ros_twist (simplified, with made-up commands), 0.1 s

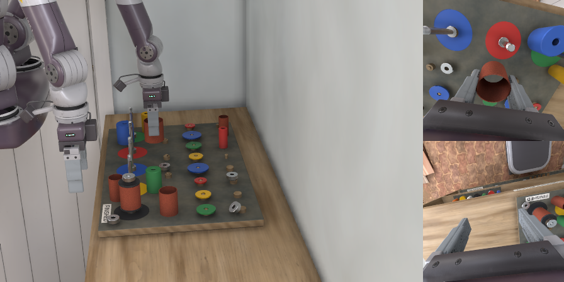R 262 -400 205, 0 0 -100, 0 100 0, 94. L 417 102 100, -1 0 -100, -1 100 0, 54. Base. Camera 428 -1650 798, 8 92 -39, 100 -10 -2

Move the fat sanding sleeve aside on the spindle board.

right_twist: {linear: {x: 0.000, y: 0.000, z: 0.000}, angular: {x: 0.00, y: 0.00, z: 0.00}}
right_gripper: {position: 0.094}
left_twist: {linear: {x: -0.001, y: -0.001, z: -0.082}, angular: {x: 0.00, y: 0.00, z: 0.00}}
left_gripper: {position: 0.050}
cmd_vel: {linear: {x: 0.000, y: 0.000}, angular: {z: 0.00}}
